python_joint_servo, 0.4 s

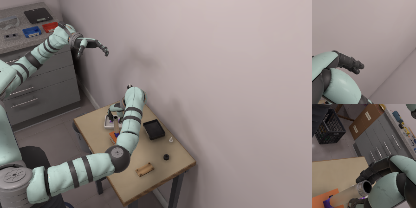R joints 90 32 -63 67 148 -98 -39, 516 7 982, 0 0 -100, -51 86 0, 24, tips 12 21 104, 21 58 105, 6 58 105. L joints 69 59 -16 108 -83 51 -119, 470 74 1316, -31 -95 -5, -95 31 -3, 81, tips 13 10 103, 18 -89 104, 3 -89 105. Torso joints 224. Base. Camera 173 -765 1905, 42 58 -70, 84 -55 5
right.servo_j([1.572, 0.552, -1.108, 1.165, 2.575, -1.711, -0.685])
right.gripper.move(0.024)
right.move_thumb(0.012, 0.021, 0.104)
right.move_index(0.021, 0.058, 0.105)
right.move_middle(0.006, 0.058, 0.105)
left.servo_j([1.212, 1.034, -0.283, 1.885, -1.447, 0.897, -2.070])
left.gripper.move(0.081)
left.move_thumb(0.013, 0.010, 0.103)
left.move_index(0.018, -0.089, 0.104)
left.move_middle(0.003, -0.089, 0.105)
torso.move(0.224)
base.move(0.000, 0.000, 0.000)

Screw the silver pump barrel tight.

right.servo_j([1.602, 0.406, -1.047, 0.930, 2.738, -2.097, -0.828])
right.move_index(0.021, 0.057, 0.105)
left.servo_j([1.214, 1.033, -0.285, 1.886, -1.449, 0.896, -2.068])
